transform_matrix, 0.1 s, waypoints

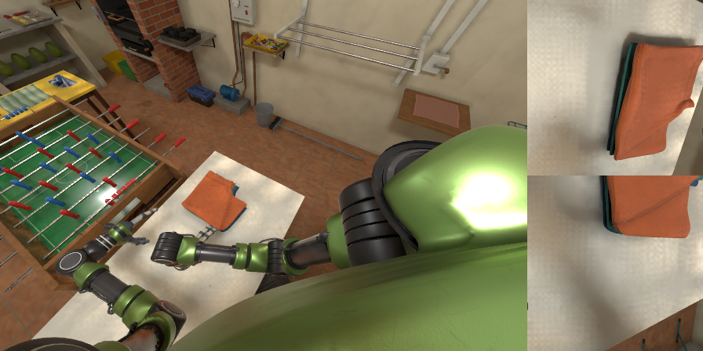R 343 130 192, 30 -46 -83, 52 -65 55, 126, tips 0 -75 145, 12 74 146, -12 74 147. L 523 325 205, 32 -49 -81, 50 -64 59, 126, tips 0 75 146, 12 -74 146, -12 -73 147. Base. Head -26 57. Camera 109 -15 968, 48 -24 -84, -43 -90 1
right matrix: 0.800 0.520 0.299 0.343 0.598 -0.654 -0.463 0.130 -0.046 0.549 -0.835 0.192; gripper: 0.126; thumb: 0.000 -0.075 0.145; index: 0.012 0.074 0.146; middle: -0.012 0.074 0.147
left matrix: 0.803 0.501 0.323 0.523 0.595 -0.636 -0.492 0.325 -0.041 0.587 -0.809 0.205; gripper: 0.126; thumb: 0.000 0.075 0.146; index: 0.012 -0.074 0.146; middle: -0.012 -0.073 0.147
base: 0.000 0.000 0.000
head: -0.450 1.000

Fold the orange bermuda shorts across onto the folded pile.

done
